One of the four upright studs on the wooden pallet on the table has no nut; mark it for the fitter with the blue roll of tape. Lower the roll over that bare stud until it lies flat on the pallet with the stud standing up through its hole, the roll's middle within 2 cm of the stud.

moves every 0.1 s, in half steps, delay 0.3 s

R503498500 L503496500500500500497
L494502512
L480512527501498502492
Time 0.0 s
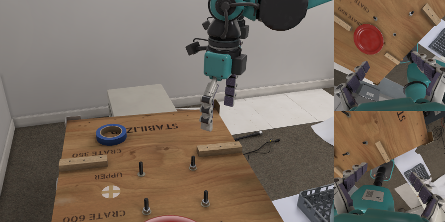C529 R547608509500600500550500587116e642507483 L527599419500600500550500587116e626504398

L459526552502496506500
L439540572503494508495
L425548590504494509500
L416552596504494509495
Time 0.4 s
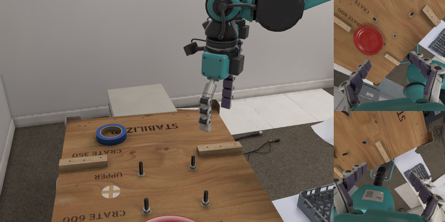C529 R547608509500600500550500587116e642507483 L524601422499600500549500587108e622504399

R504496502 L416552599504492509500
L416554599505492511494
L417554600505492511500
L416554601505494511495
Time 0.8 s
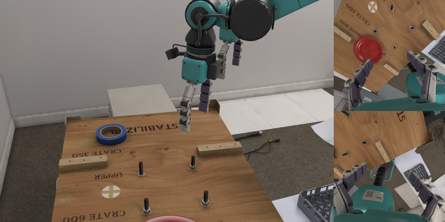C529 R547609509500600500550500587116e642507483 L511609436495600502546501589098e606505404

L414554600505494511500
R503498500 L414554600505494511495
L414554600505492511500
L414552600505492511495
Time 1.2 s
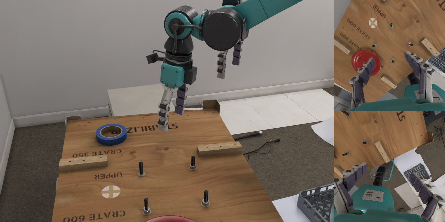C529 R547608509500600500550500587116e642507483 L497618452490599503543501591088e590510412

L414552600505492511500
L414552600505492511500
L414554600505492511500
L414554600505494511500
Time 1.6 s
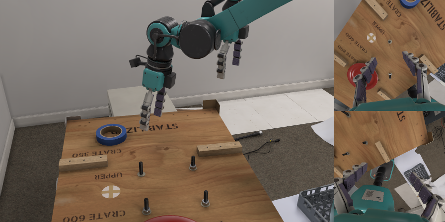C529 R547608509500600500550500587116e642507483 L483627467484599505539501592077e576518422

L414554600505494511500
L414552600504494512500
L414552600504492512500
L415554597504492512500
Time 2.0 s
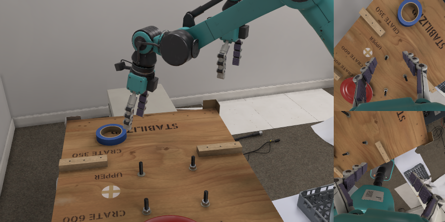C529 R547608509500600500550500587116e642507483 L469637483479598507535501594077e565530431

L416560596505492511500
L420568591505492511500
L430576581505494511500
L444584566505494511500
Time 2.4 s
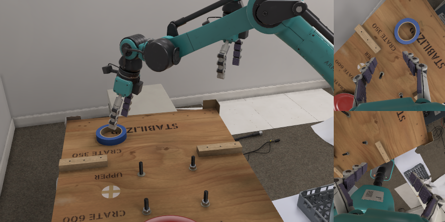C529 R547608509500600500550500587116e642507483 L457645496475596507531501595077e557542438

L461580546504494509500
L477568527503496508500
L489546513
hold
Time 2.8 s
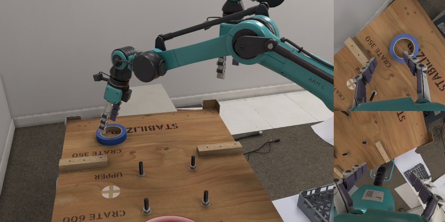C529 R547609509500600500550500587116e642507483 L446657508470595508528501596077e550562446

L501508502
L503500500501500502500
hold
hold
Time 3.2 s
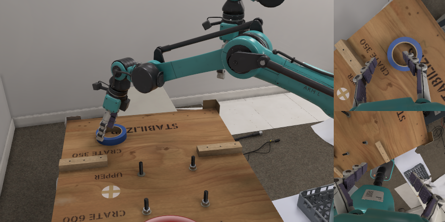C529 R547608509500600500550500587116e642507483 L443665511467594509526500596077e548572448

L503498500
L502514503
L502532506
L502542506
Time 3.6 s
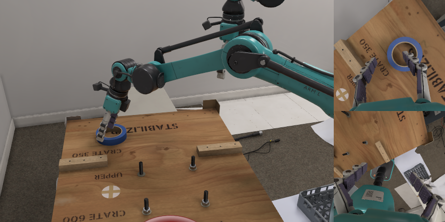C529 R547608509500600500550500587116e642507483 L443666511467594509526500596077e548572448

L502538506
hold
L504508502
hold
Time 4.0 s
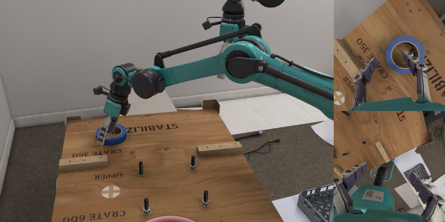C529 R547609509500600500550500587116e642507483 L443672511467594509526500596077e547577449

L503498500500500500460
L503498500500500500460
L503496500500500500460
L503496500500500500460
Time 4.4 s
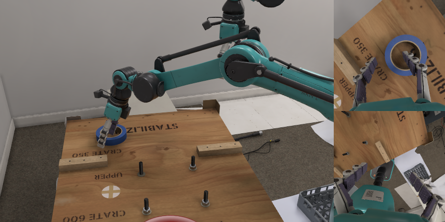C529 R547608509500600500550500587116e642507483 L443673512467594509526500596078e547578449

L503496500500500500460
L503496500500500500463
hold
hold
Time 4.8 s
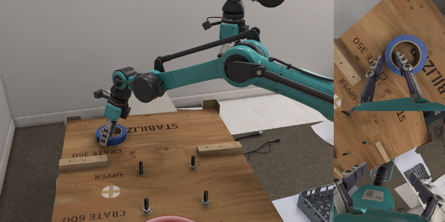C529 R547608509500600500550500587116e642507483 L443673512467594509526500596036e547578449

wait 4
L506492501
hold
hold
hold
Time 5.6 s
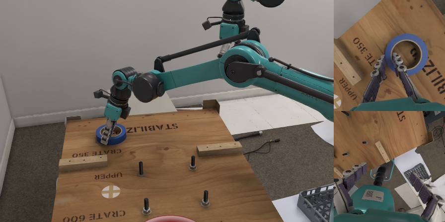C529 R547608509500600500550500587116e642507483 L443673512467594509526500596019e547578449

hold
L503472500
L503446498
L511408487
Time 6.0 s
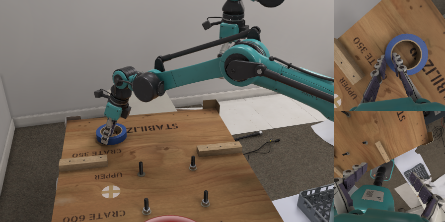C529 R547608509500600500550500587116e642507483 L444673512467594509526500596019e547577449

L520386470
L538390440
L551412411
L563446387
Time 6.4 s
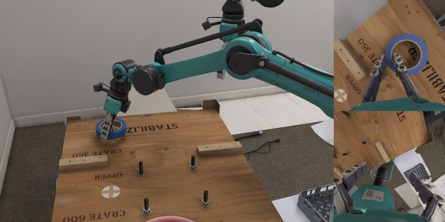C529 R547609509500600500550500587116e642507483 L444662510467594509526500596019e549568448

L571472374
L576488370
L578494366
L579496368
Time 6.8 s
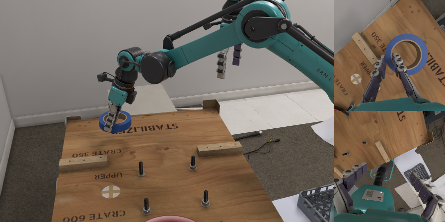C529 R547608509500600500550500587116e642507483 L453652495466594510527499596019e555546440

L578498366
L576502373
L568510383
L554520408
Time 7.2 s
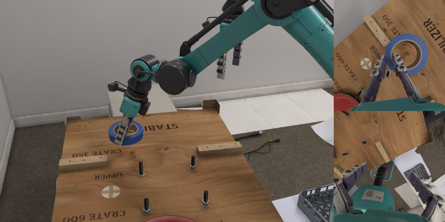C529 R547608509500600500550500587116e642507483 L465651474466594510526499596019e561533430

L537526436
L521522465
hold
L506504495
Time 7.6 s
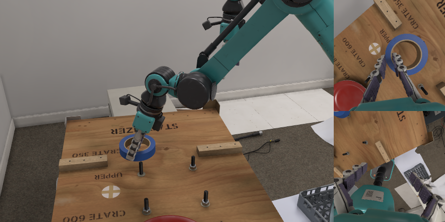C529 R547608509500600500550500587116e642507483 L473653459467594510526499596019e563528424

hold
hold
hold
L503514500
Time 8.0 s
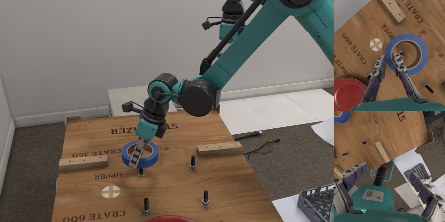C529 R547609509500600500550500587116e642507483 L475656456467594509526500597019e563528423

L503534500
L503560500
L502574499
L503570500
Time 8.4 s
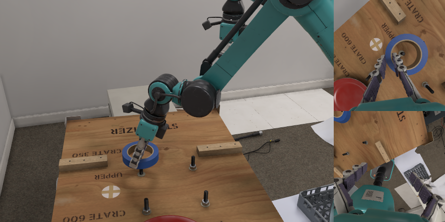C529 R547608509500600500550500587116e642507483 L475658456467594509526500596019e561529424

L503556500
L503536500
L503522500
hold
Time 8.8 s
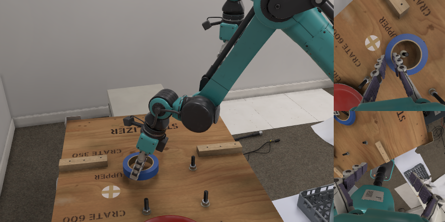C529 R547609509500600500550500587116e642507483 L475670456467594509526500596019e555537426

hold
hold
hold
L503496500500500500513
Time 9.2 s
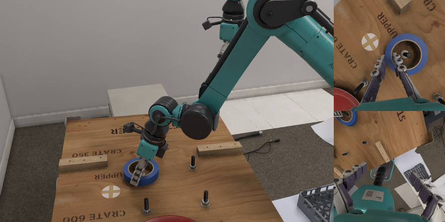C529 R547608509500600500550500587116e642507483 L475673456467594509526500596019e553539427

hold
hold
hold
L503492500
L503470500
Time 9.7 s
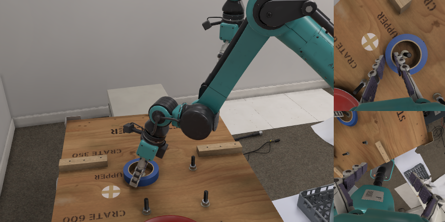C529 R547608509500600500550500587116e642507483 L475673456467594509526500596032e553539427

L503442500
L506408501
L509382499498500501538
L524372492
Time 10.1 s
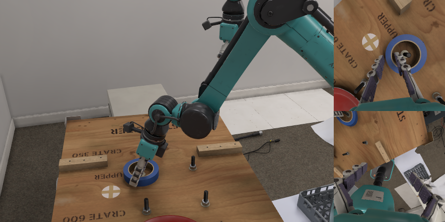C529 R547609509500600500550500587116e642507483 L475670456467594509526500596032e555537426

L539372486501500502540
L553394481501500502540
L555420480501500502540
L541452485501500502540
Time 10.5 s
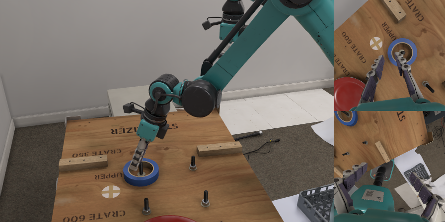C529 R547609509500600500550500587116e642507483 L477652455468594508526500596050e566525422

L524474492500500500530
hold
hold
hold
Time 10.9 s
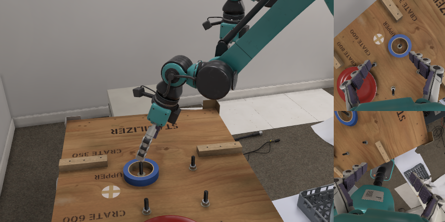C529 R547608509500600500550500587116e642507483 L484642453467594509526500596116e576517418

hold
hold
hold
hold
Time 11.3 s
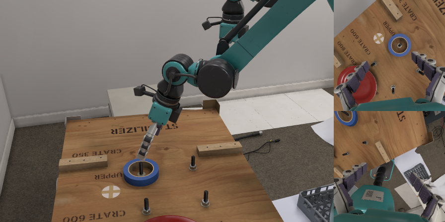C529 R547608509500600500550500587116e642507483 L484642453467594509526500596116e576517418

hold
hold
hold
hold
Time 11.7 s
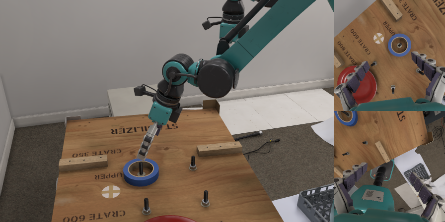C529 R547608509500600500550500587116e642507483 L484642453467594509526500596116e576517418

hold
hold
hold
hold
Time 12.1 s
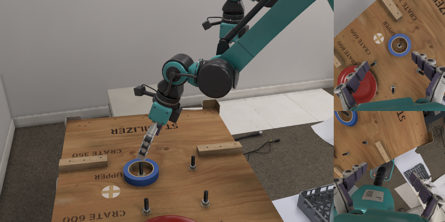C529 R547608509500600500550500587116e642507483 L484642453467594509526500596116e576517418

done
